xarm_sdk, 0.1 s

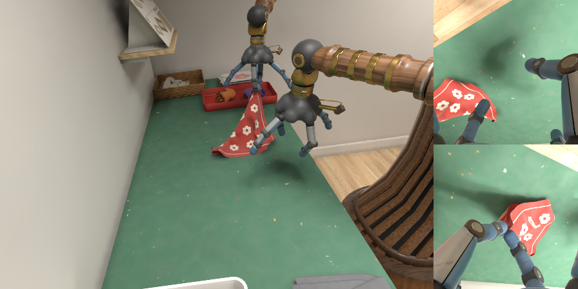R 659 -239 181, 6 13 -99, 41 90 14, 0, tips 0 -10 179, 141 0 160, -1 9 176, -140 0 160. L 625 160 149, 6 -16 -98, -33 93 -17, 90, tips 0 55 179, 139 0 161, 0 -55 179, -140 0 160. Base. Camera 867 926 644, 0 -85 -52, -99 7 -10
right.set_servo_cartesian([659.5, -239.4, 180.6, 171.9, 0.0, 155.6])
right.set_gripper_position(0)
right.move_thumb(0.0, -10.1, 178.7)
right.move_index(140.6, 0.3, 160.3)
right.move_middle(-0.6, 8.9, 176.4)
right.move_ring(-140.2, 0.2, 160.5)
left.set_servo_cartesian([624.8, 159.8, 148.8, -170.0, 0.3, -160.6])
left.set_gripper_position(391)
left.move_thumb(0.0, 54.8, 179.0)
left.move_index(139.5, 0.2, 160.8)
left.move_middle(-0.1, -54.6, 178.8)
left.move_ring(-140.4, -0.1, 160.4)
base.move(0.0, 0.0, 0.0)

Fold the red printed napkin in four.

right.set_servo_cartesian([659.5, -239.2, 180.7, 171.9, 0.0, 155.6])
right.set_gripper_position(2)
right.move_thumb(0.0, -5.5, 176.3)
right.move_index(140.5, 0.3, 160.4)
right.move_middle(-0.4, -0.7, 170.6)
right.move_ring(-139.5, 0.2, 160.4)
left.set_servo_cartesian([624.8, 159.9, 148.6, -170.0, 0.3, -160.6])
left.set_gripper_position(390)
left.move_index(140.0, 0.2, 160.3)
left.move_middle(-0.1, -54.4, 178.8)
left.move_ring(-139.9, -0.1, 160.0)
base.move(0.1, 0.1, 0.0)
